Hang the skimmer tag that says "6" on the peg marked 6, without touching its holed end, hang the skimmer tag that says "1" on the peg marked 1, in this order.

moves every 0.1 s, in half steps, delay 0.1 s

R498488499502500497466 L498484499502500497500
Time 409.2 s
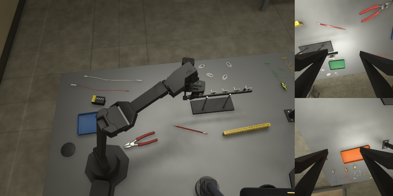C561 R739712336499600499401499510066 L522712366499600499401499510066

R486478501503494495500
R461464502504484493500
R426448502505464491500
R391432499509446489500
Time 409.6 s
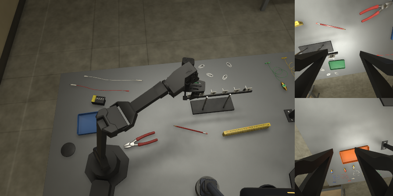C561 R737712337499600499400499506040 L522712366499600499401499510066

R365428488510428487500
R347432478512416488500
R337442460510408487500
R332454442510404487500
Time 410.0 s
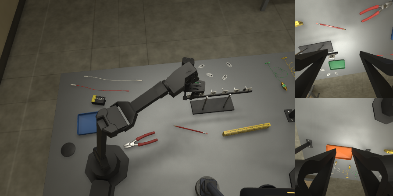C561 R717703336503600502405504468032 L522712366499600499401499510066

R332466438509396489500
R336478442509386489500
R347488463506376490500
R362494489505370491500
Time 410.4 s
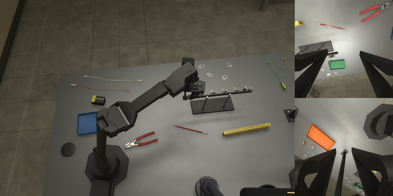C561 R695699329505600508433509427032 L522712366499600499401499510066

R372498506501368494500
R374498515501366494500
R373496509501366494500
R372494499501366494500
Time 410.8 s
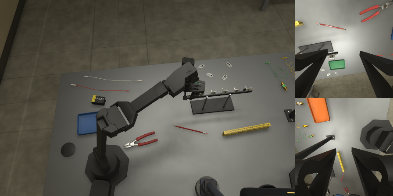C561 R672699329502599511507511401032 L522712366499600499401499510066

R371494492501366494500
R370496491499366495500
R372490514496378495500
R377478549493398496500
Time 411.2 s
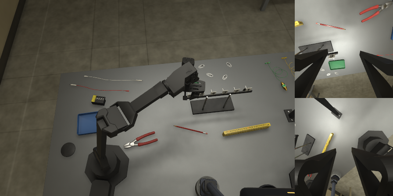C561 R653699329497599510572509431032 L522712366499600499401499510066

R380470589491422495500
R386470618490442497500
R387484635490456497500
R389502643489462498500
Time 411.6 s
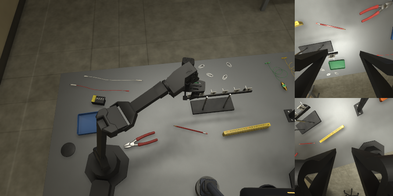C561 R635695342497600504594504467032 L522712366499600499401499510066

R390522642489466498500
R391538637489466498500
R394556632489468498500
R400570626488468500500
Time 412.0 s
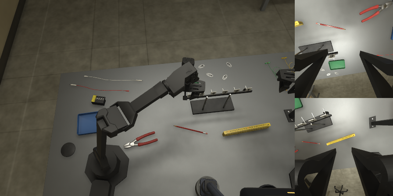C561 R619699364499600497599501486032 L522712366499600499401499510066

R410580614490470501500
R420584597492470502500
R434578574495474501500
R448566550495480501500
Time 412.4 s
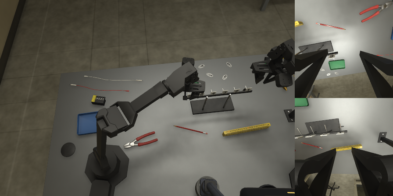C561 R605712382500600490600500502032 L522712366499600499401499510066

R465544530
R480520514499492502500
hold
hold
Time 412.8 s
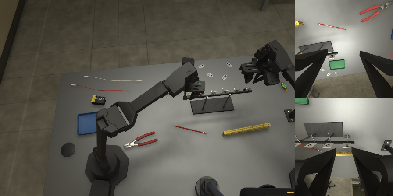C561 R600721388502599487600499508032 L522712366499600499401499510066

R496488500
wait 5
R497484505509502501500
R499486513514504499500
R501506522518506497500
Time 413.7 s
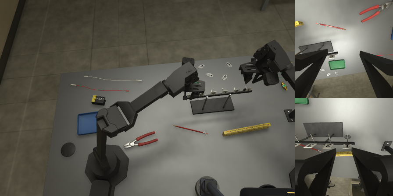C561 R600721388502599487600499509032 L522712366499600499401499510066

R502528524519506493500
R505536519517506492500
R503528514516504493500
R503510507
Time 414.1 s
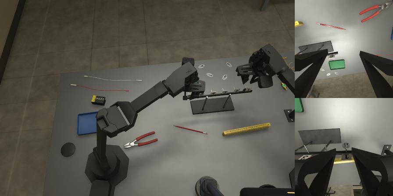C561 R601729392507600494600493505032 L522712366499600499401499510066

hold
hold
hold
hold
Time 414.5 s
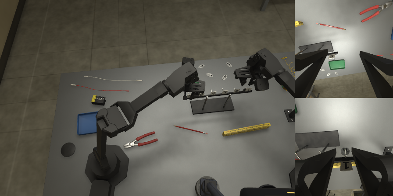C561 R601734393509599496599491505032 L522712366499600499401499510066

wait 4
R503472495506500506500
R505482491504500505500
R507490488501498505500 L498484499
R510488487502498504500
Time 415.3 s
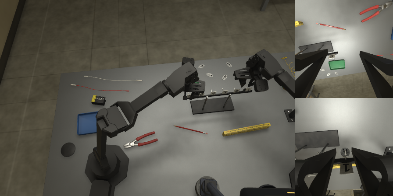C561 R601736392510599494599491505032 L522712366499600499401499510066

R509478489504498505500
hold
hold
hold
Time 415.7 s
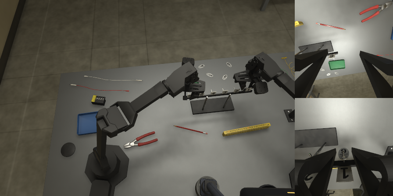C561 R602739390511599492599490506032 L522712366499600499401499510066

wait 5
R502466501507500504497
R502472501505500503500
R502474501505500503497
R502474501505500503497
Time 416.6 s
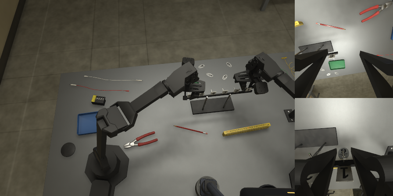C561 R602739390511599492599490506029 L522712366499600499401499510066

R502474501505500503497
R502474501505500503497
R502474501505500503497
R502474501505500503497
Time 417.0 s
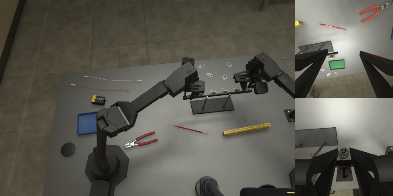C561 R602739390511599492599490506023 L522712366499600499401499510066

hold
R502474501505500503497
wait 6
R500472507507500504500
R502470513511500505500
R502468520513500506500
R503466525515502507500
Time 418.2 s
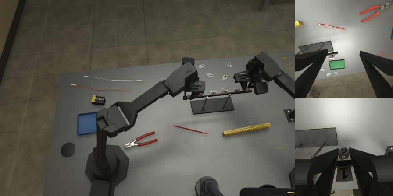C561 R602739390511599492599490506022 L522712366499600499401499510066

R502464527516502508500
R502464527516502508500
R501464529516502508500
R502464527516502508500
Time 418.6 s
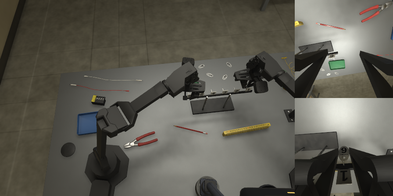C561 R602739393509600496599491505022 L522712366499600499401499510066

R503466523
hold
hold
hold
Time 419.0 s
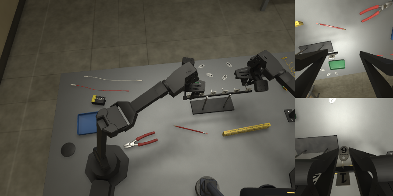C561 R602738396507600500600493504022 L522712366499600499401499510066

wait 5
R501460505505500503500 L499500490488500493460
R495442504504502505500 L500516481471498490460
R461412499514500516500 L500534465445496483460
R417394494523500531500 L500542453422490474460
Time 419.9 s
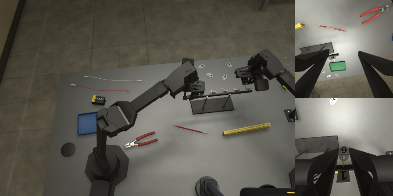C561 R602735396507600501600493504022 L522713365501600494401502510056

R372392488532498543500 L503532448405484463466
R343390484536496552500 L507512453394476454500
R335382475535496559500 L512482472393468445500
R335372463533496562500 L515456495396462437500
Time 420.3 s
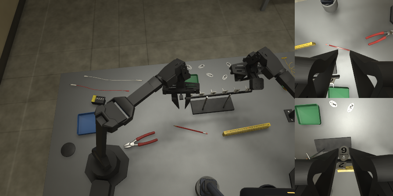C561 R590728396495600508600505503022 L522719358514589457401517502024

R340360452530496563500 L511434528402454431500
R343350442527496563500 L505418557408446428500
R353342430523496566500 L493410589415440425500
R364336420521496566500 L480408614422434424500
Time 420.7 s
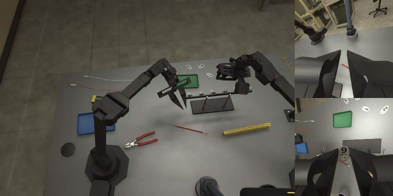C561 R562716391465591521594535507022 L525712358554537424418541461013

R380336416515496563500 L461414626433434429500
R398342414513496559500 L453420619446438439500
R423356427509496550500 L473422582464452452500
R448370440508496540500 L504420540480464464500
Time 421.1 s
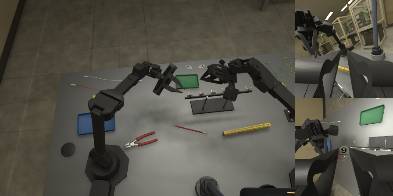C561 R541702380440577525580559510022 L521699376581484444455543422013

R474392458507498530500 L527428505491478476500
L536434482
L527442474
hold
